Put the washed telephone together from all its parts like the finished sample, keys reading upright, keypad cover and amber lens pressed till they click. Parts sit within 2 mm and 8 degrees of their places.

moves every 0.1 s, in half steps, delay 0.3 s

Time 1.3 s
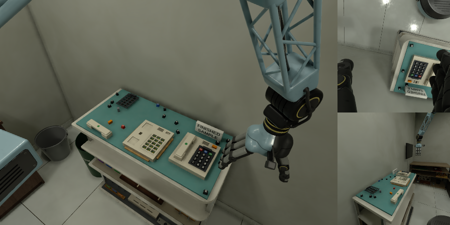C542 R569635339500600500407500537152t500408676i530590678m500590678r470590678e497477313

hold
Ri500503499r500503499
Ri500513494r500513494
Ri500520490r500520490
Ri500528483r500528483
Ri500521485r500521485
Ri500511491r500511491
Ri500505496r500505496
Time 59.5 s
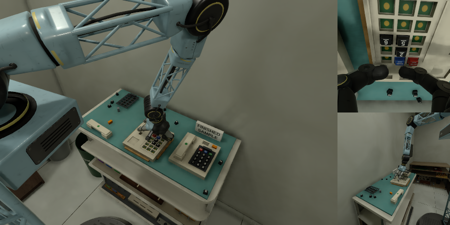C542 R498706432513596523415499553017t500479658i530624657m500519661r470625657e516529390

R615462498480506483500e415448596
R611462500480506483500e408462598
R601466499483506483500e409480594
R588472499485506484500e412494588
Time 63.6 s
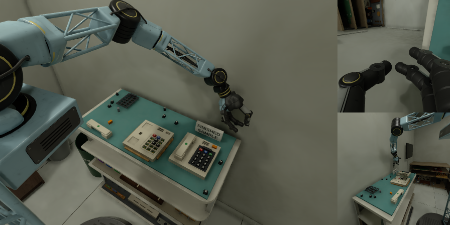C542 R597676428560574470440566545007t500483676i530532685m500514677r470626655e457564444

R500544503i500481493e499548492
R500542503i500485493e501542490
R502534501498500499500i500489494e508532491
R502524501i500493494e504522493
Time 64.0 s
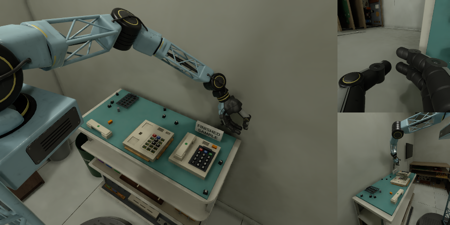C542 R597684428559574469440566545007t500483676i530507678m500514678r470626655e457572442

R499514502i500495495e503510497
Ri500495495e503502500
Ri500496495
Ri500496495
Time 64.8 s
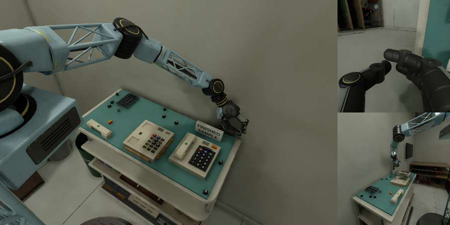C542 R597690429560574469440567544007t500483676i530490664m500514678r470626655e458577441

R500516500499500502500i500498495
R500524500i500498495
R501528498499500502500i500498494
R497526497499500502500e499526492
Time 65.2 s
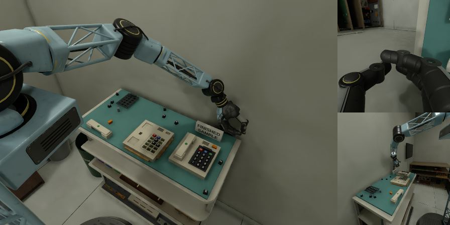C542 R597691429560574469440567544007t500483676i530486658m500514678r470626655e459579440

R494514495497500503500i500499497
R491506492495500503500
R495498490495500503500
R498498487495500503500
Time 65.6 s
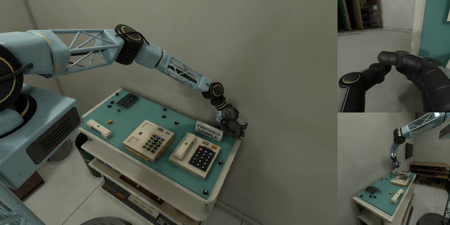C542 R597696428558574467439567543007t500483676i530484652m500514678r470626655e459583439

R506498484
R511500481499500502500
R515500479
R517498480499500502500
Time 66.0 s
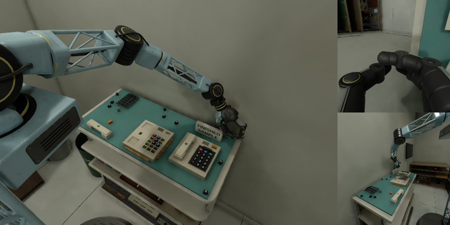C542 R597696426557574465438567541007t500483676i530484651m500514678r470626655e460583438

R516500482
R515502479r500496504
R514502475497498500500r500493506
R515502473
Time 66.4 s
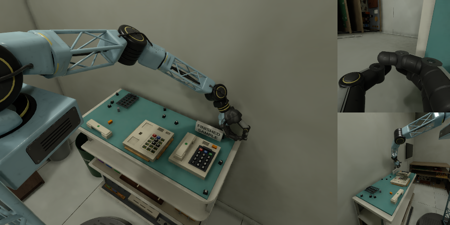C542 R600696422556575465438566541007t500483676i530484651m500514678r470629653e463582437

R510502477
R505498485r500497503
R496488505497496497500r500502499
R490480521498498493500r500504497
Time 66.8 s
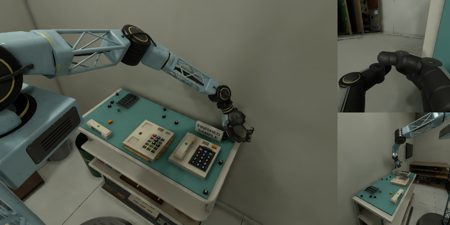C542 R603696418556575464438566542007t500483676i530484651m500514678r470622659e467582435

R486472532498500490500e455512519
R484466537499500489500r500502498e451516521
R486466538500500487500e449514520
R487470534500500487500e457514516
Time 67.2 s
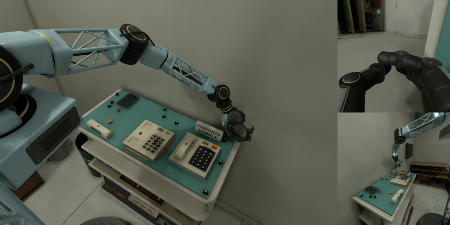C542 R602692421559572464440569540007t500483676i530484651m500514678r470625657e462582438

R492480522499502492500r500502498
R495488512
R500496503498500499500
R500500500
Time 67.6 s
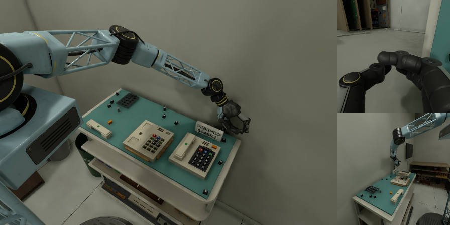C542 R599686428565568464446573541007t500483676i530484651m500514678r470624658e453584441

hold
hold
R501504496
R503508490500500503500
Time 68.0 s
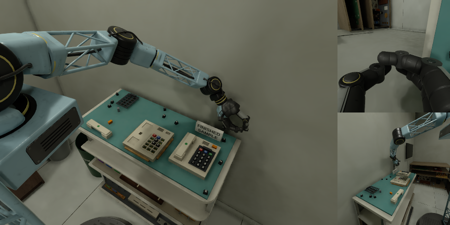C542 R599685429565567464446574540007t500483676i530484651m500514678r470624657e452585441

R507518482501500508500
R511526475502498513500
R512532471501498514500
R511530472502500513500
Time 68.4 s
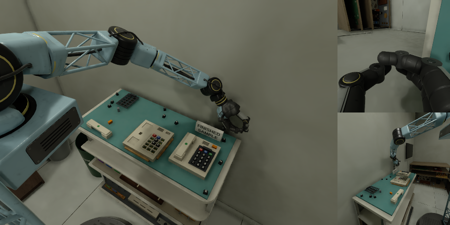C542 R599687427563569464444573540007t500483676i530484651m500514678r470624657e455584440

R506528481501500508500
R502524486498500506500
R500516484
R503508481
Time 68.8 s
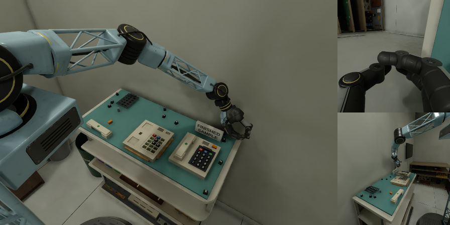C542 R602694421558574465438567540007t500483676i530484651m500514678r470624657e464582437

R504502480
R503500479
R498500477
R494500476
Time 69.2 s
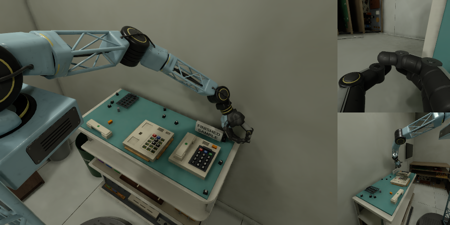C542 R602696418557574464437567540007t500483676i530484651m500514678r470624657e465583436

R491500474e496492505
R490498475e495492506
R490498478e496490505
R492498482e499488504
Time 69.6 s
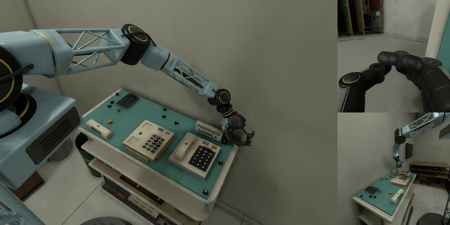C542 R601696413557574464437567540007t500483676i530484651m500514678r470624657e466581436

R497494492e500492503
R503490503500500500500e499496502
R512478523500500497500e493502502
R516470537500500494500e485508505
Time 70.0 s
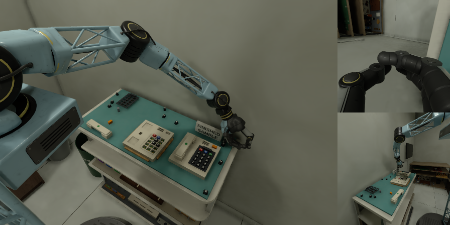C542 R600696409557574464437567540007t500483676i530484651m500514678r470624657e465578437

R512464547499500492500
R506466552498500487500
R493470554497500485500
R479478556496502480500
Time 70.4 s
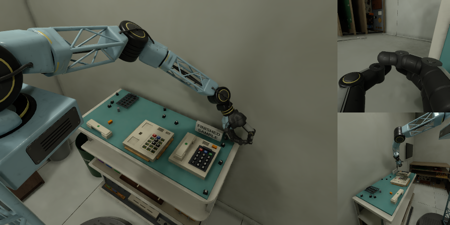C542 R602690416559572464440569540007t500483676i530484651m500514678r470624657e463579438

R470482553494502482500
R468486546493500484500
R480490530495500488500
R488498514497500492500
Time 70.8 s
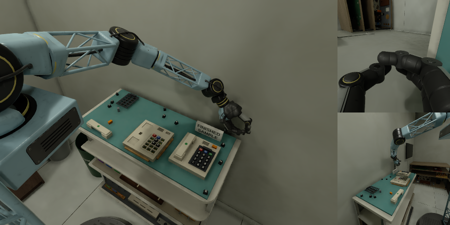C542 R599685427567564462449577538007t500483676i530484651m500514678r470624657e450588441

hold
hold
hold
Rm500511500
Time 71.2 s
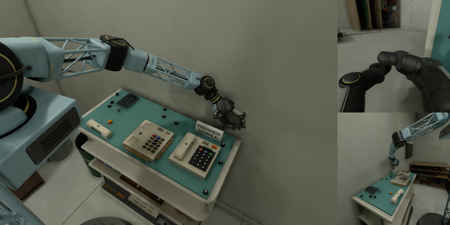C542 R596683432571559460453581536007t500483676i530484651m500514678r470624657e444593441

Rm500512501
Rm500520505
Rm500520504
Rm500520503
Rm500521501
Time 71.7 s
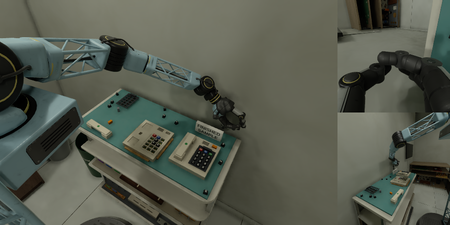C542 R596683432571558460453581536017t500483676i530484651m500524678r470624657e444593441

Rm500521500
Rm500521499
Rm500521498
Rm500521497
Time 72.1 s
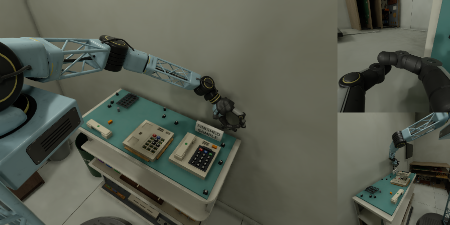C542 R596683432571558460453581536043t500483676i530484651m500550683r470624657e444593441

Rm500521495
Rm500520494
Rm500520493
Rm500520491e504492501
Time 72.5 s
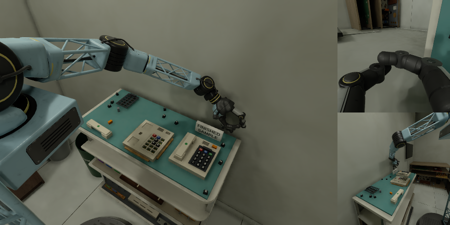C542 R596683432571558460453581536069t500483676i530484651m500576681r470624657e444593441

Rm500519490e512478505
Rm500517490e518468507
Rm500512493e518466507
Rm500508495e519468506
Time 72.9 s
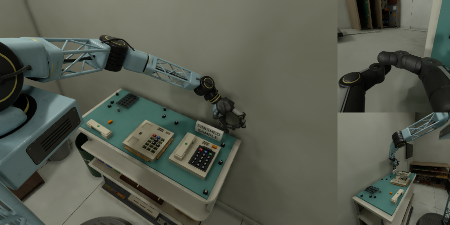C542 R596683432571558460453581536094t500483676i530484651m500600672r470624657e445591442

Rm500506496e517468504
Rm500506497e516468503
Rm500505497e519470503
R500498500m500505496e521470503
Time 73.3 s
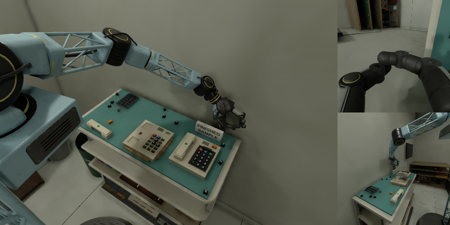C542 R596683432571558460453581536109t500483676i530484651m500615663r470624657e448584443

Rm500505496e520472501
Rm500505496e518472500
Re520474498
Re520474498
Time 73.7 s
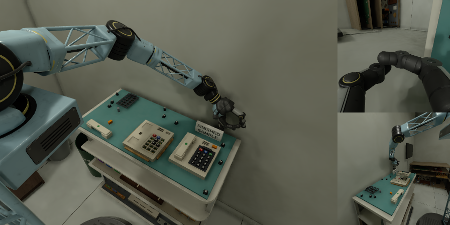C542 R596683431571558460453581536116t500483676i530484651m500622659r470624657e452578443

R500500500e523476498
Re518476497
R499500502
R498506499
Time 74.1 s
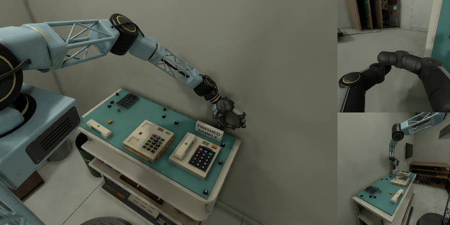C542 R596683431571559460453581536120t500483676i530484651m500627655r470624657e456573443

R500510500498500499500
R500512500
R497514500498500499500
R499514502
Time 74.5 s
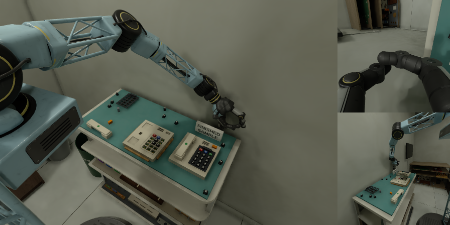C542 R596684432571559460453581536120t500483676i530484651m500627655r470624657e457572442

R497518503500500497500
R496520502
R492520503497500497500
R488512508
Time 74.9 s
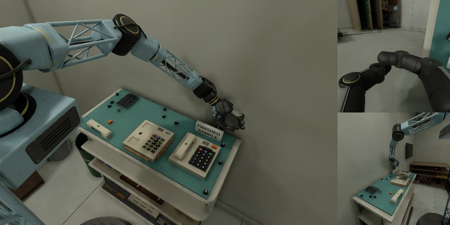C542 R596687432571557460454582535120t500483676i530484651m500627655r470624657e457576442

R481508510
R474502515
R469500521
R462500526
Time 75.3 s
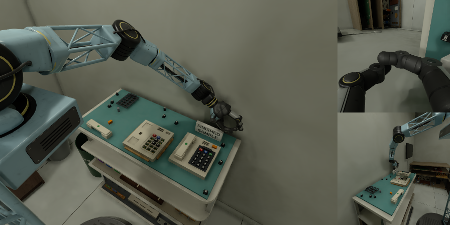C542 R594691433572556459455583534120t500483676i530484651m500627655r470624657e454580442

R457500526
R453500528
R451500529
R453500531
